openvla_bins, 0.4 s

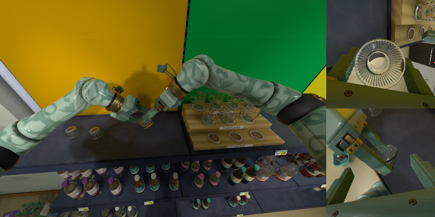R -41 6 419, -65 52 55, 33 -46 83, 96. L -79 44 459, 65 47 60, 76 -38 -52, 72. Base. Camera 499, 0 -80 -60

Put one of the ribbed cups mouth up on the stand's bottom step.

104 148 149 126 128 131 222 128 128 128 128 128 128 145 128 128 128
